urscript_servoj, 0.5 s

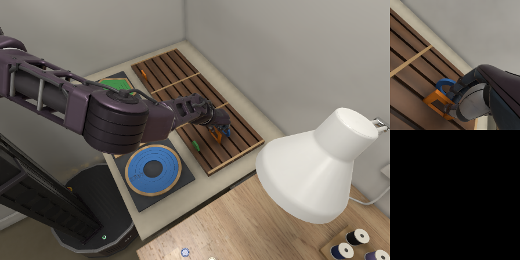R joints 82 78 -120 92 41 -26 68, 458 -445 933, 0 0 -100, 97 -26 0, 7, tips 13 30 105, 20 48 106, 5 49 105, -8 34 56, -18 33 50. Torso joints 790. Base. Camera 78 -711 1567, 42 40 -82, 68 -73 -1
servoj([1.4307, 1.3624, -2.0988, 1.6102, 0.7151, -0.4548, 1.1843])
rq_move(234)
set_thumb([0.013, 0.030, 0.105])
set_index([0.020, 0.048, 0.106])
set_middle([0.005, 0.049, 0.105])
set_ring([-0.008, 0.034, 0.056])
set_little([-0.018, 0.033, 0.050])
set_torso([0.790])
set_base([0.000, 0.000, 0.0000])

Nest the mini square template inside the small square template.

servoj([1.4206, 1.3603, -2.0947, 1.6085, 0.6996, -0.4522, 1.2005])
rq_move(255)
set_thumb([0.014, 0.039, 0.102])
set_index([0.019, 0.041, 0.105])
set_middle([0.005, 0.044, 0.105])
set_ring([-0.008, 0.034, 0.055])
set_little([-0.017, 0.033, 0.049])
